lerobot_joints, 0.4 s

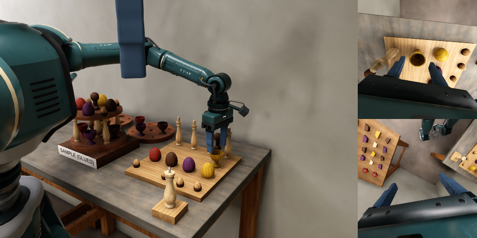R joints 6 133 27 112 -37 97 -146, 297 -291 456, 0 0 -100, 0 100 0, 110. L joints 91 39 -108 78 -86 73 -12, 542 249 93, 0 1 -100, -77 -64 -1, 62. Torso joints 465. Base. Camera 303 -603 492, 12 94 -33, 99 -13 -1
{"right_j1.pos": 5.5, "right_j2.pos": 133.3, "right_j3.pos": 26.9, "right_j4.pos": 112.0, "right_j5.pos": -37.4, "right_j6.pos": 97.3, "right_j7.pos": -145.5, "right_grip.pos": 100, "left_j1.pos": 90.6, "left_j2.pos": 39.1, "left_j3.pos": -107.7, "left_j4.pos": 77.8, "left_j5.pos": -86.1, "left_j6.pos": 73.3, "left_j7.pos": -12.0, "left_grip.pos": 56, "t1.pos": 464.8, "forward.pos": 0.0, "left.pos": 0.0, "turn_left.pos": 0.0}

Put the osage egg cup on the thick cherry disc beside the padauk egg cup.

{"right_j1.pos": 5.5, "right_j2.pos": 133.3, "right_j3.pos": 26.9, "right_j4.pos": 112.0, "right_j5.pos": -37.4, "right_j6.pos": 97.3, "right_j7.pos": -145.5, "right_grip.pos": 100, "left_j1.pos": 88.1, "left_j2.pos": 38.1, "left_j3.pos": -108.1, "left_j4.pos": 76.2, "left_j5.pos": -87.0, "left_j6.pos": 71.1, "left_j7.pos": -12.2, "left_grip.pos": 56, "t1.pos": 464.8, "forward.pos": 0.0, "left.pos": 0.0, "turn_left.pos": 0.0}
